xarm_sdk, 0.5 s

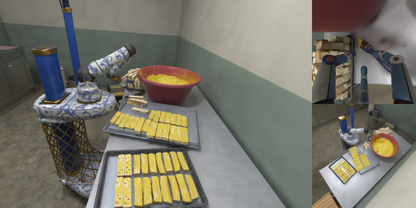R 314 397 901, 66 39 -64, -55 -32 -77, 46, tips 0 -31 146, 27 15 146, -27 16 147. Base. Camera 455 -985 1489, 7 88 -47, 100 -4 7
arm.set_servo_cartesian([314.0, 396.7, 901.3, -129.7, -0.1, -59.5])
arm.set_gripper_position(274)
arm.move_thumb(0.0, -30.7, 146.2)
arm.move_index(26.9, 15.2, 146.2)
arm.move_middle(-26.8, 15.6, 146.6)
base.move(0.0, 0.0, 0.0)

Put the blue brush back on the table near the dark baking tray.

arm.set_servo_cartesian([319.5, 393.9, 867.8, -129.7, -0.3, -55.6])
arm.set_gripper_position(272)
arm.move_thumb(0.0, -30.9, 146.2)
arm.move_index(27.0, 15.2, 146.2)
arm.move_middle(-27.3, 16.0, 146.1)
base.move(0.0, 0.1, 0.0)
